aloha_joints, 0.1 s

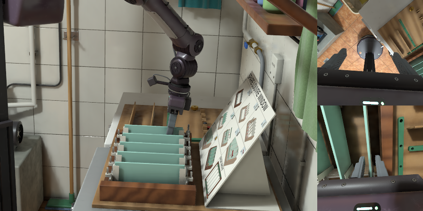R joints 67 91 -106 98 -56 2 -40, 275 -488 89, -11 11 -99, 70 71 0, 24. L joints 135 12 -115 88 -78 44 161, 482 36 478, 0 0 -100, 0 -100 0, 110. Torso joints 913. Base. Camera -783 -1547 669, 65 69 -32, 73 -68 4
[2.362, 0.204, -2.009, 1.539, -1.364, 0.776, 2.812, 1.00, 1.163, 1.590, -1.852, 1.703, -0.981, 0.036, -0.704, 0.22, 0.913, 0.000, 0.000, 0.000]

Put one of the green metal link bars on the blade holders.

[2.363, 0.205, -2.009, 1.540, -1.364, 0.776, 2.813, 1.00, 1.175, 1.614, -1.833, 1.728, -1.011, 0.033, -0.704, 0.22, 0.913, 0.000, 0.000, 0.000]
